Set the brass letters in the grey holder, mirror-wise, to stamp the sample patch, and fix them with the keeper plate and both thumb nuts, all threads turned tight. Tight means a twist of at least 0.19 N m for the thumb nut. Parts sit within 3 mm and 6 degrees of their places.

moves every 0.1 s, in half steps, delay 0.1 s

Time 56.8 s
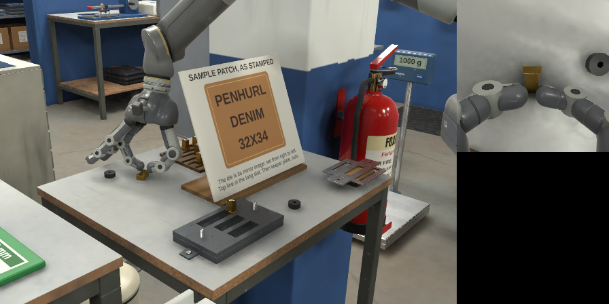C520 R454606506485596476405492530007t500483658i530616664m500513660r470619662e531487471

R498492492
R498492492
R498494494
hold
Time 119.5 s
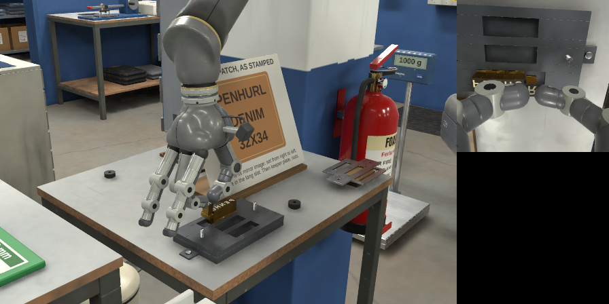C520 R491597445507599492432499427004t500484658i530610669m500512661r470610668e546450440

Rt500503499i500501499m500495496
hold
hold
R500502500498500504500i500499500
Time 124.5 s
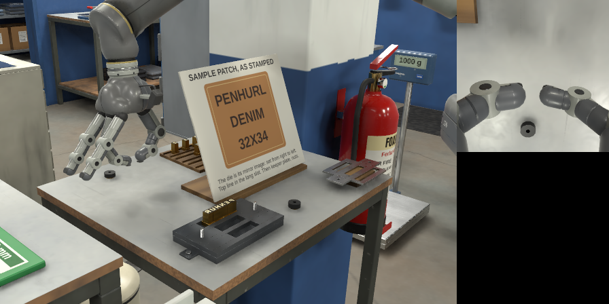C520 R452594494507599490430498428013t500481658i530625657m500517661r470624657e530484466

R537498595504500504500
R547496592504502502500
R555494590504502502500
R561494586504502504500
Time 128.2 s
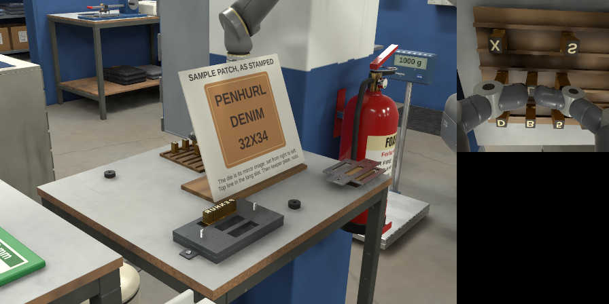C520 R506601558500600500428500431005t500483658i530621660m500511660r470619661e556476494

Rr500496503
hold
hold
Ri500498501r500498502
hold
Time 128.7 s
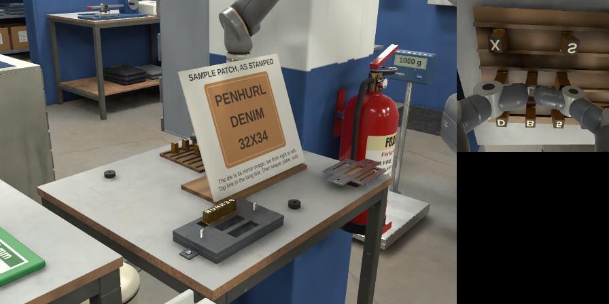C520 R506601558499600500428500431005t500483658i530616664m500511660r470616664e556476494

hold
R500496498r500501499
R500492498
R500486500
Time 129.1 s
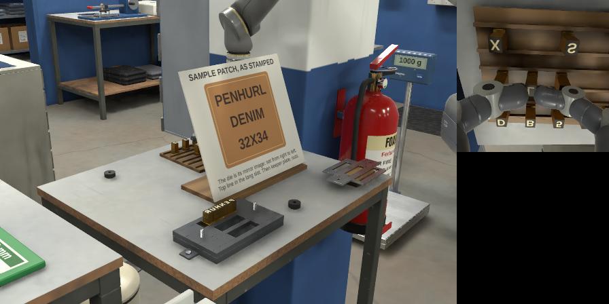C520 R506601558499600500428500431005t500483658i530614665m500511660r470615665e557475494

R500480502t500502499r500499500
R498470504
R494462504
R492460506
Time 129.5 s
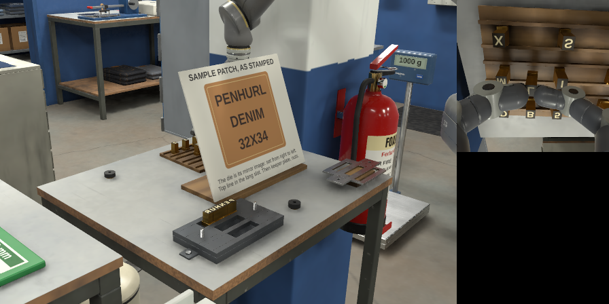C520 R506595559499600500428500431005t500483658i530614665m500511660r470614665e558472492

R490462508
R494476506
hold
hold
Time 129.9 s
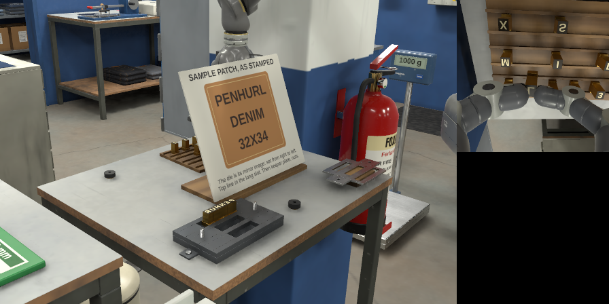C520 R504589560499600500428500431005t500483658i530614665m500511660r470615665e558471492

R486488497i500500501r500499501
R470476489t500503498i500498502m500497499r500497502
R453482472i500495503r500496503
R440494456502500500500i500499501r500495503
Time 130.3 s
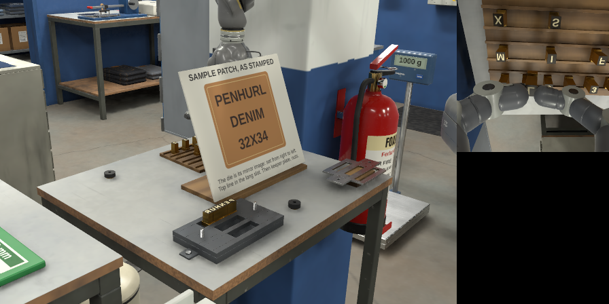C520 R500586558499600500428500431005t500484658i530613666m500512660r470613666e555471490

R428502445i500497501r500496503
R422504437502498500500m500496498
R422506433504498502500i500499501
R422506433i500498501r500499501
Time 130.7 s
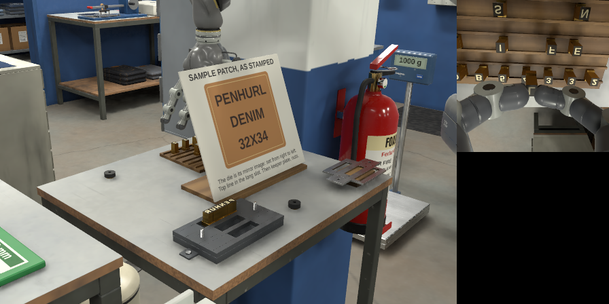C520 R483586545499600502428501430005t500484658i530609668m500512661r470609669e547473483

R423504431502500502500
R425506431502498502500i500499500
R429506426504498502500i500499500r500499500
R431502424
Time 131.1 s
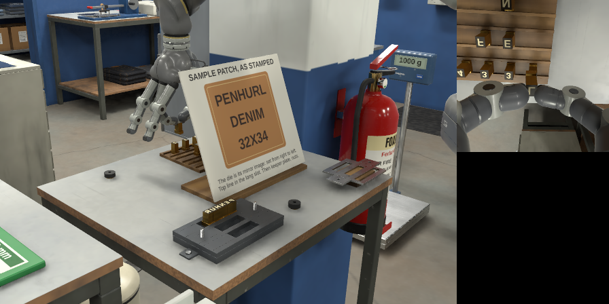C520 R466588530498600504429502430005t500484658i530608669m500512661r470608670e539476474

R435502420502498502500
R441502418502498502500
R449500412502498502500
R459498405502498502500
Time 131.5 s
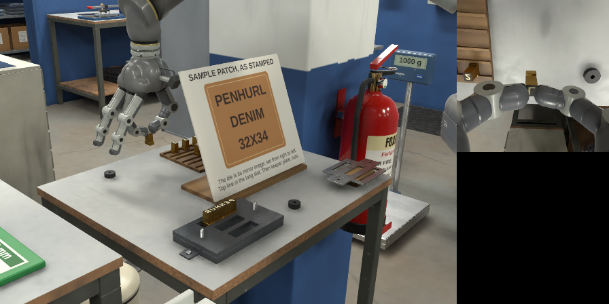C520 R452588512497600506429503429005t500484658i530606670m500512661r470607670e532478465

R473498403502500502500
R486498400504500502500
R504500398502498502500
R518498397502498502500
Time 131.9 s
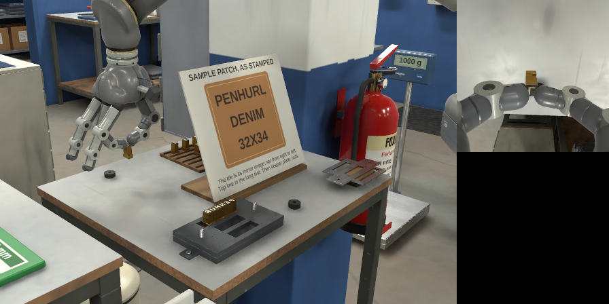C520 R447588490496600509430503429005t500484658i530606670m500512661r470607670e531471452

R533496405
R545494408502498500500e524448441
R555494414502498500500
R563492420502500502500
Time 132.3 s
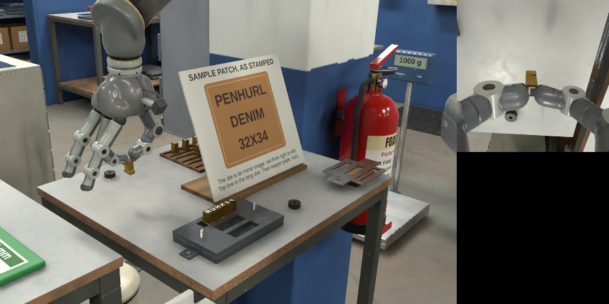C520 R455588469495599510431504428005t500484658i530606670m500512661r470607670e537459440

R571490427502500500500
R578488431502498500500
R580492437502498500500
R582496443
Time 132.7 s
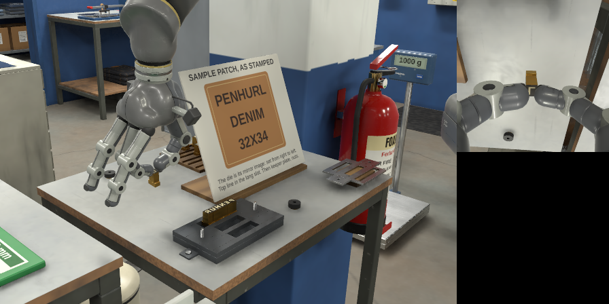C520 R471586453493599512431504428005t500484658i530606670m500512661r470607670e547448430

R576506451502500498500
R567518460502500500500
R545534474
R524546489
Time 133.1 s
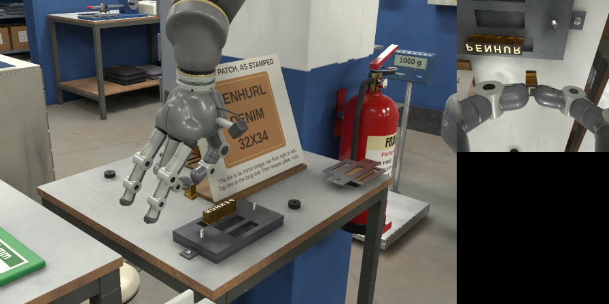C520 R487588442492599514431505428005t500484658i530606670m500512661r470607670e553443425

R510544500500500498500
R504534502
R502516500
hold
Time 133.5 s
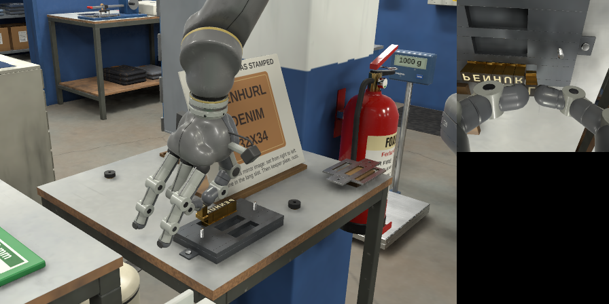C520 R489597442493599514431505428005t500484658i530606670m500512661r470607670e548447424

hold
R500500502
R502504504492498506500
R502506504485496515500
R502504504
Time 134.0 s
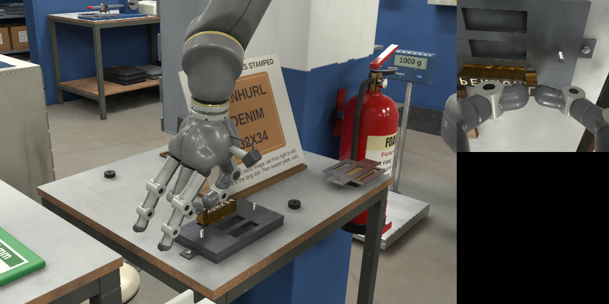C520 R489598442490599510432500427005t500484658i530606670m500512661r470607670e550446430

R502504502496500504500
R502504496
R504502498498500500500
R502502502496500496500
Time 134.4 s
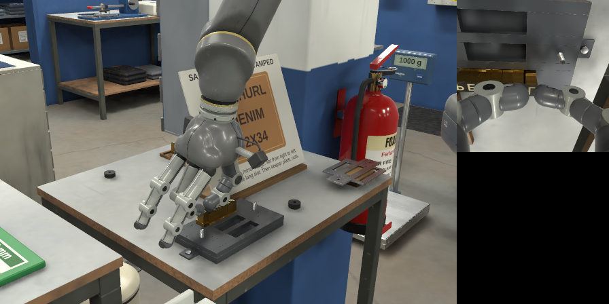C520 R489598442486599507432495427005t500484658i530606670m500512661r470607669e550446432

R498504504494500492500
R496506504490500490500
R496504506490500488500
R498500506492500492500
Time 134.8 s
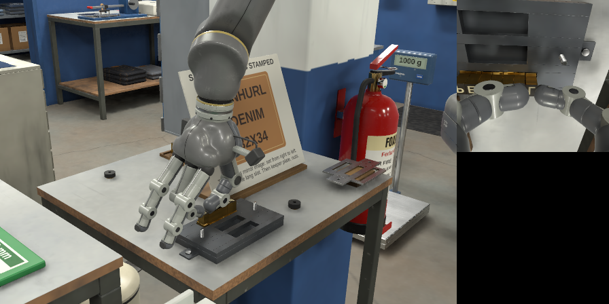C520 R489599443492600501432495427005t500484657i530606670m500512661r470607670e548448438

hold
R500500500
hold
Rt500501500
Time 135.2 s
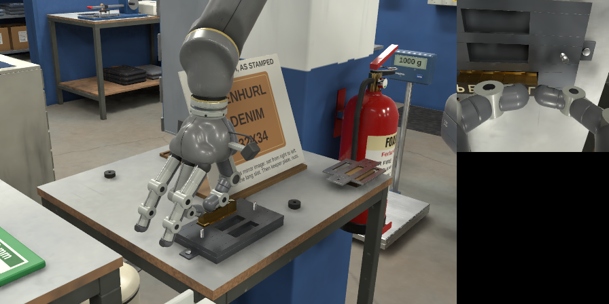C520 R489599443494600498432495427005t500484657i530606670m500512661r470607670e548448440

Rm500499499
Rt500499500m500501500
Rt500498500m500503500
Rt500496500m500504500
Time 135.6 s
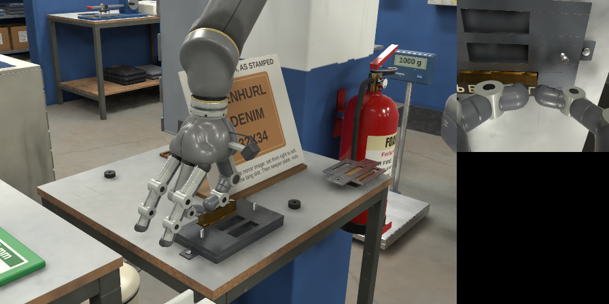C520 R489599443494600498432495427005t500484657i530606670m500512661r470607669e548448440

Rt500496500
hold
Rt500497500
hold
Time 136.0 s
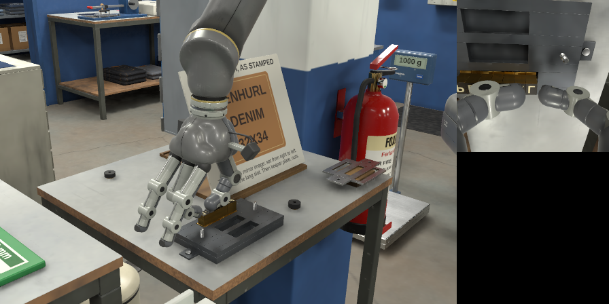C520 R489599443494600498432495427013t500480657i530606670m500516661r470607669e548448440

R500498500
R500492500t500500501
R496476502t500502501i500506496m500502500r500506496
R486464506i500511493r500511493
R461468519t500502500i500514491m500501499r500513491
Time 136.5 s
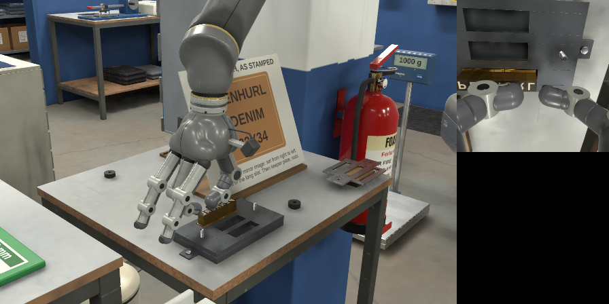C520 R488596443494600498432495427014t500480658i530610668m500517661r470610668e550446440

R435482532i500511492r500510492
R419496543500500498500i500506495r500506495
R414504551502502498500i500502498r500504497
R416506559r500503498
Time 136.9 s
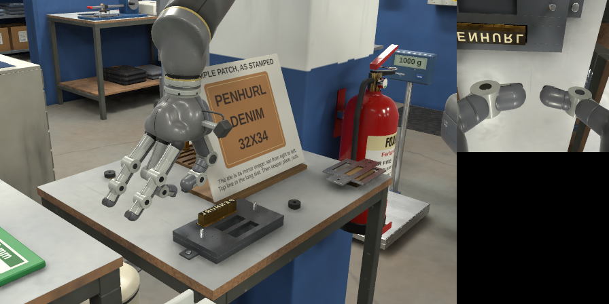C520 R474593451495600498432495427013t500481658i530620661m500517660r470623659e543453444

R420506563500500500500i500505496
R429506573500500500500
R437506582
R451504590
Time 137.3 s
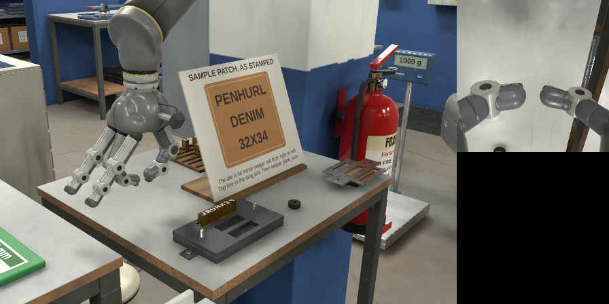C520 R457594467497600499431497427013t500481658i530624658m500517660r470625657e535466452

R463502595500502500500
R478502599
R488502603
R506500602
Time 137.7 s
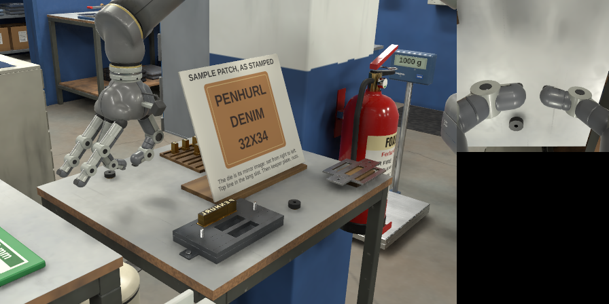C520 R450595488497600498431497428013t500481658i530625657m500517660r470624657e532476463

R520500601502502500500
R532498599
R539498595
R549496592
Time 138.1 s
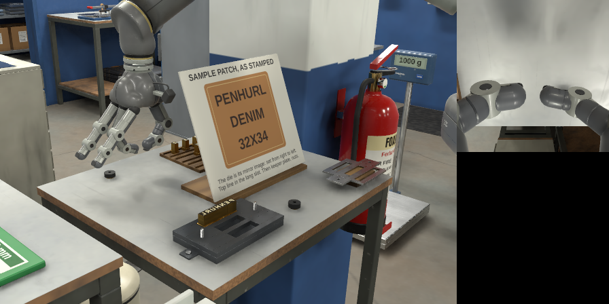C520 R455594511498600499430498428013t500481658i530625657m500517660r470624657e536480473

R555494588
R559494586502502498500
R561494584
R563494582
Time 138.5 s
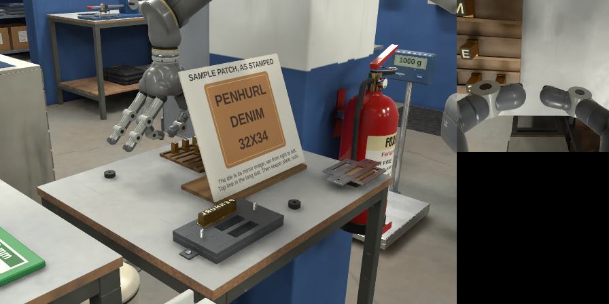C520 R468593530498600500430498429013t500481658i530625657m500517660r470624657e542479482

R565492580
R567492580500502498500
R567494578
R569496578
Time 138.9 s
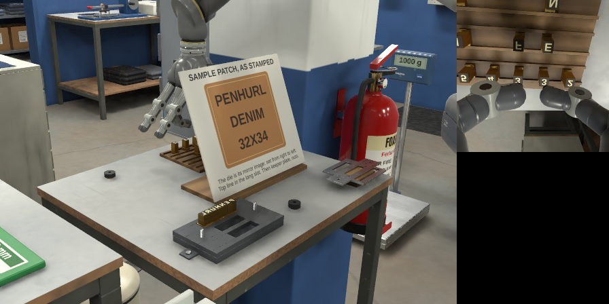C520 R482592548499600499429499430013t500481658i530625657m500517660r470624657e550479490

R569496578
R563500572500502498500
R554508562
R544520548502500498500
